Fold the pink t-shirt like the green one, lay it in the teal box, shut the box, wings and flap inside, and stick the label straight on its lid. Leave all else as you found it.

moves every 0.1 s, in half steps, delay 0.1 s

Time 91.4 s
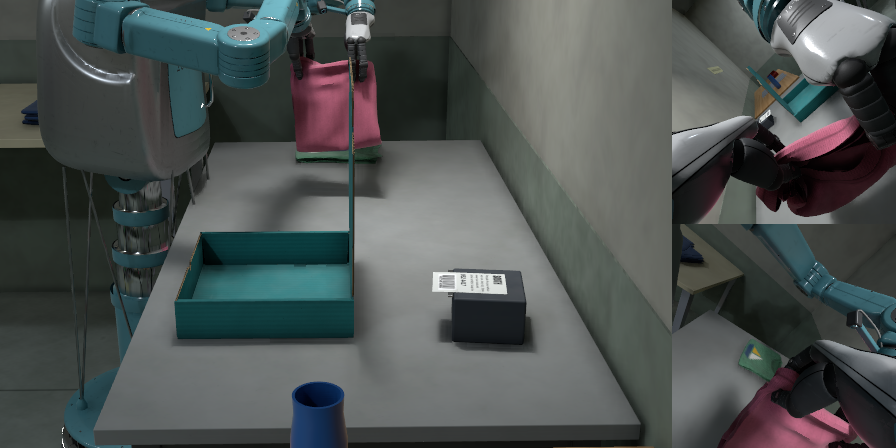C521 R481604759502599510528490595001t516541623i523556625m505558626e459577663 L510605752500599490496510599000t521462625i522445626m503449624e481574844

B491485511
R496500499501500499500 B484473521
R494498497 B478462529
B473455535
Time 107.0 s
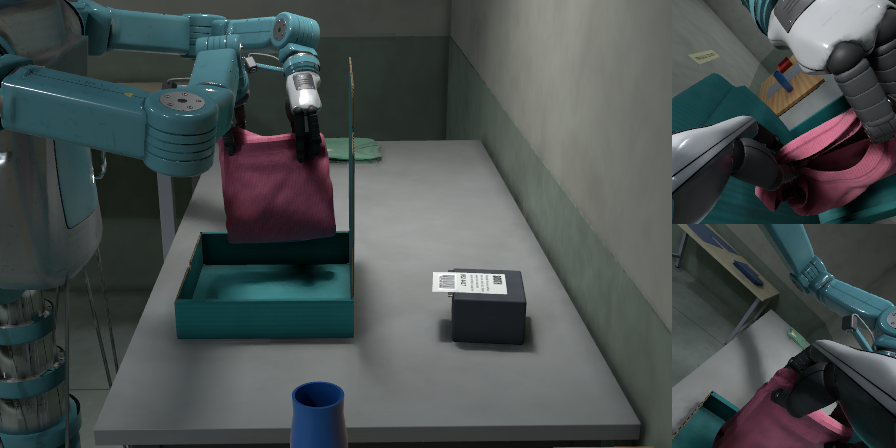C521 R454611642501599513509487599001t516541623i523557625m505558626e450579539 L485615641502600492476508597000t520461625i522445626m503449624e434578720

R499488513 L501488511
hold
hold
hold
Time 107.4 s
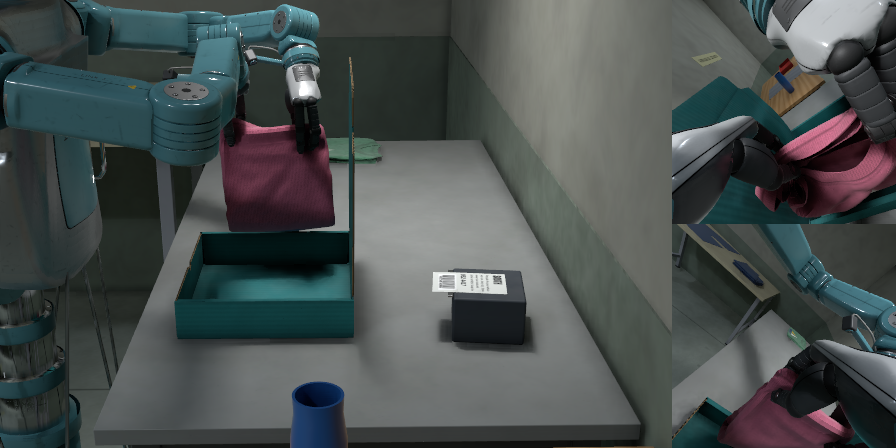C521 R454609644501599512509488599001t516541623i523557625m505558626e451577543 L485612644502600492476509597000t520461625i522445626m503449624e432577722

hold
hold
L500500500
hold
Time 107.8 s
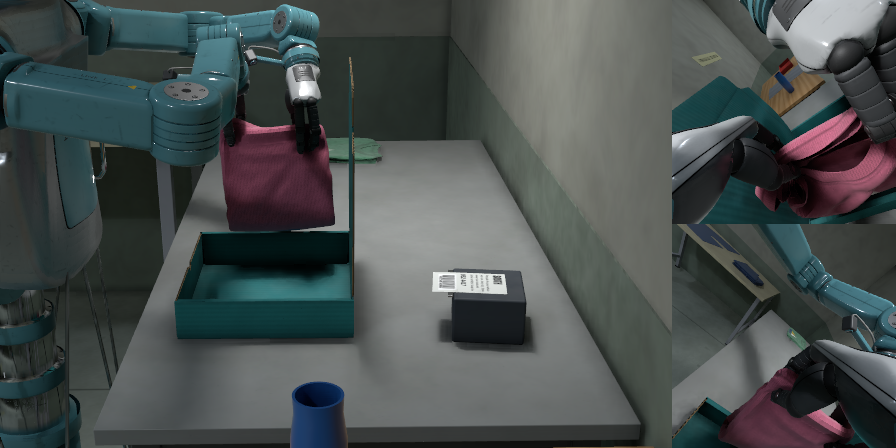C521 R454609644501599512509488599001t516541623i523557625m505558626e451577543 L485612644502600492476509597000t520462625i522445626m503449624e432577722

hold
hold
hold
hold
